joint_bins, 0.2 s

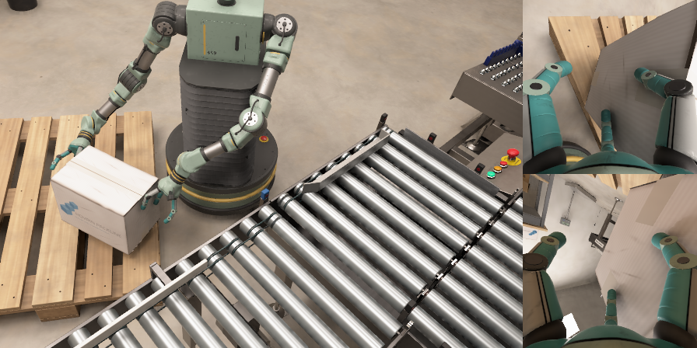R joints -11 26 33 45 -53 58 -51, 349 -592 372, 98 -9 -18, 10 99 4, 132, tips 0 -75 146, 63 36 147, -63 41 147. L joints 54 -8 -104 53 -151 30 28, 523 -213 390, 39 -53 -75, 40 -63 66, 100, tips 0 48 147, 58 -33 147, -47 -36 148. Torso joints 96. Camera 1605 126 1788, -69 3 -73, -5 99 9

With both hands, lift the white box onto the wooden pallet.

128 128 128 128 128 128 128 255 128 128 128 129 128 127 127 126 128 128 128 128 128 128 128 128 213 128 128 128 128 128 128 128 128 128 128
